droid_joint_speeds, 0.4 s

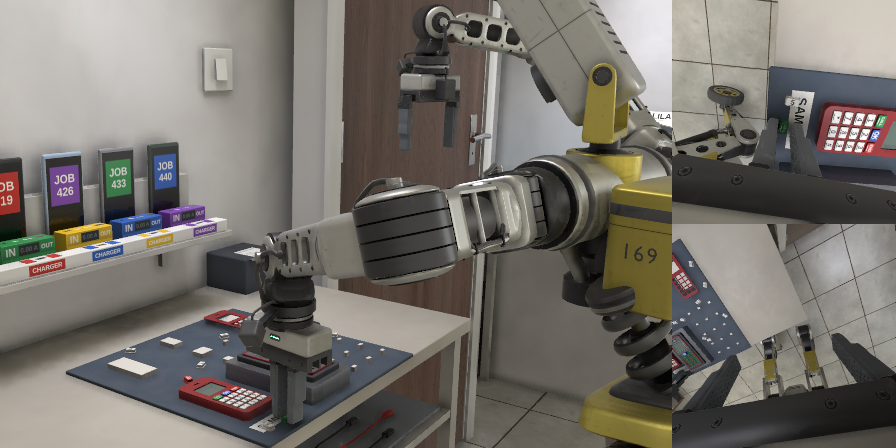R joints 134 17 -102 83 -49 98 -116, 401 -44 332, 0 0 -100, 0 -100 0, 110. L joints 74 111 -92 132 83 -73 117, 228 423 22, 0 0 -100, 99 10 0, 16. Torso joints 287. Base. Camera -486 1020 466, 71 -67 -20, -68 -73 2

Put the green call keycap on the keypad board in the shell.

[0.00, 0.00, 0.00, 0.00, 0.00, 0.00, 0.00, 0.00, 0.00, 0.00, 0.00, 0.00, 0.00, 0.00, 0.00, 0.93, 0.000, 0.000, 0.000, 0.000]
